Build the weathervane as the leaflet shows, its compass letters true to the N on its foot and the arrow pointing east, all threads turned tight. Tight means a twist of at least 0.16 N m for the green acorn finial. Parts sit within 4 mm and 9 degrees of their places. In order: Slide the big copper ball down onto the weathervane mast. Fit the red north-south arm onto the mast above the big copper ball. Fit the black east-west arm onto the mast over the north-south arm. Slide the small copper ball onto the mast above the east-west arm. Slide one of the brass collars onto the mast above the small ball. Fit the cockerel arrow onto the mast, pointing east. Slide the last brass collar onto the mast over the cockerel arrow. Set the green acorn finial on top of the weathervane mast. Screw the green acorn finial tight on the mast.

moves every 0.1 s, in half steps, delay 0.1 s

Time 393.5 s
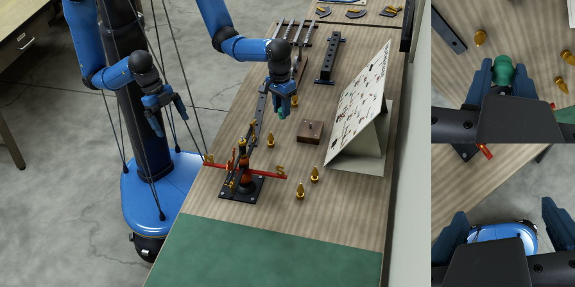C541 R445751562532591473428505431094e373737623 L532757579503600496566495425029e489723646

L467464437500462503500
L465464436501460504500
L460462437501460504500
L456460438500462503500
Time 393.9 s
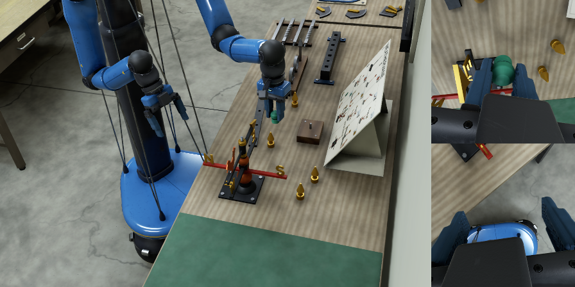C541 R445751562532591473428505431094e373737623 L525750565502600496585496447029e489715635

L453460438501462502500
L447458437502462503500
L440456438502462503500
L434454440501464502500
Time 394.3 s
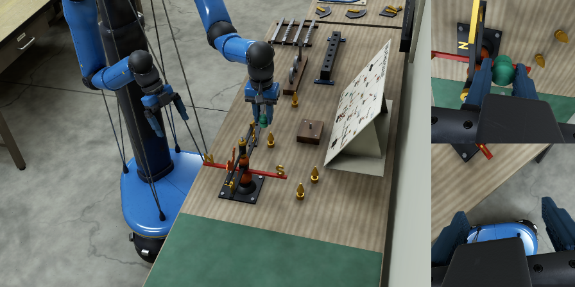C541 R445751562532591473428505431094e373737623 L515741551501600498597499474029e487705623

L434456443501466502500
L447464456501474502500
L462476471500484500500
L480488485500492500500
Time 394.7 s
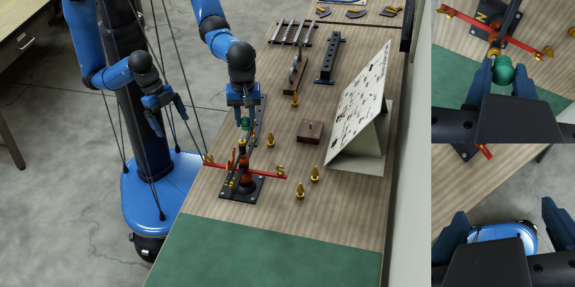C541 R445751562533591473428505431094e373737623 L502732539500600500600500498029e482695613

hold
hold
hold
hold
